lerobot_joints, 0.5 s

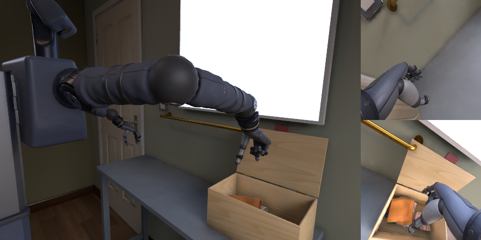R joints 37 95 -48 95 88 -46 22, 473 -560 258, -4 14 -99, 96 -28 -8, 67, tips 15 -9 124, 15 102 125, 6 44 74, -10 40 66, -21 39 60. L joints 76 57 -100 99 53 -34 38, 581 241 149, 6 -2 -100, -92 39 -6, 52, tips 14 -14 124, 21 -80 126, 4 -80 126, -12 -81 121, -28 -83 109. Torso joints 798. Camera -224 -815 506, 77 62 -15, 63 -77 1
{"right_j1.pos": 36.6, "right_j2.pos": 95.1, "right_j3.pos": -47.9, "right_j4.pos": 94.5, "right_j5.pos": 87.8, "right_j6.pos": -45.7, "right_j7.pos": 22.3, "right_grip.pos": 69, "right_thumb_x.pos": 14.6, "right_thumb_y.pos": -8.9, "right_thumb_z.pos": 124.0, "right_index_x.pos": 15.1, "right_index_y.pos": 101.8, "right_index_z.pos": 125.0, "right_middle_x.pos": 6.5, "right_middle_y.pos": 43.7, "right_middle_z.pos": 74.2, "right_ring_x.pos": -9.8, "right_ring_y.pos": 39.8, "right_ring_z.pos": 66.1, "right_little_x.pos": -21.3, "right_little_y.pos": 38.9, "right_little_z.pos": 59.7, "left_j1.pos": 75.8, "left_j2.pos": 57.0, "left_j3.pos": -99.7, "left_j4.pos": 99.1, "left_j5.pos": 52.8, "left_j6.pos": -34.2, "left_j7.pos": 38.4, "left_grip.pos": 54, "left_thumb_x.pos": 14.5, "left_thumb_y.pos": -13.7, "left_thumb_z.pos": 124.3, "left_index_x.pos": 21.0, "left_index_y.pos": -80.0, "left_index_z.pos": 125.5, "left_middle_x.pos": 3.8, "left_middle_y.pos": -80.4, "left_middle_z.pos": 125.7, "left_ring_x.pos": -12.5, "left_ring_y.pos": -80.6, "left_ring_z.pos": 121.4, "left_little_x.pos": -27.9, "left_little_y.pos": -82.7, "left_little_z.pos": 109.3, "t1.pos": 798.2}

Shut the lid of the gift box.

{"right_j1.pos": 37.1, "right_j2.pos": 98.4, "right_j3.pos": -47.6, "right_j4.pos": 96.1, "right_j5.pos": 87.3, "right_j6.pos": -44.2, "right_j7.pos": 37.6, "right_grip.pos": 62, "right_thumb_x.pos": 15.7, "right_thumb_y.pos": -5.6, "right_thumb_z.pos": 124.5, "right_index_x.pos": 15.2, "right_index_y.pos": 98.7, "right_index_z.pos": 124.7, "right_middle_x.pos": 5.5, "right_middle_y.pos": 43.7, "right_middle_z.pos": 74.2, "right_ring_x.pos": -9.8, "right_ring_y.pos": 39.9, "right_ring_z.pos": 65.9, "right_little_x.pos": -21.3, "right_little_y.pos": 38.9, "right_little_z.pos": 60.2, "left_j1.pos": 75.8, "left_j2.pos": 57.0, "left_j3.pos": -99.7, "left_j4.pos": 99.1, "left_j5.pos": 52.8, "left_j6.pos": -34.2, "left_j7.pos": 38.4, "left_grip.pos": 54, "left_thumb_x.pos": 14.6, "left_thumb_y.pos": -13.9, "left_thumb_z.pos": 124.3, "left_index_x.pos": 21.0, "left_index_y.pos": -80.2, "left_index_z.pos": 125.5, "left_middle_x.pos": 3.8, "left_middle_y.pos": -80.1, "left_middle_z.pos": 125.7, "left_ring_x.pos": -12.5, "left_ring_y.pos": -80.8, "left_ring_z.pos": 121.5, "left_little_x.pos": -27.8, "left_little_y.pos": -82.8, "left_little_z.pos": 109.3, "t1.pos": 798.2}
